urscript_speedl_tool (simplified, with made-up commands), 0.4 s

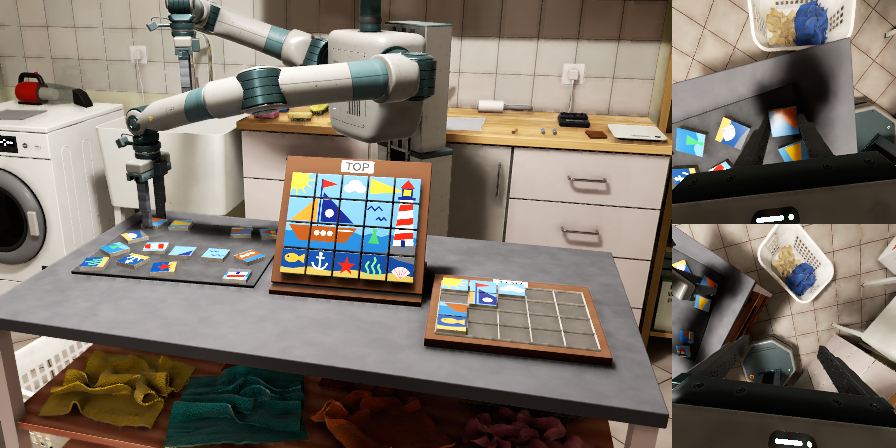R -434 310 1940, 0 100 0, -17 0 98, 128. L -473 582 1619, 0 100 0, 33 0 94, 51. Base. Camera 610, 0 35 94, 100 0 0

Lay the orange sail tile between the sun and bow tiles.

right: speedl(in_tool([0.000, 0.000, 0.000, 0.00, 0.00, 0.00]), a=5)
right: rq_move(0)
left: speedl(in_tool([-0.069, -0.057, -0.058, 0.00, -0.01, -0.32]), a=5)
left: rq_move(165)
set_base([0.000, 0.000, 0.000])
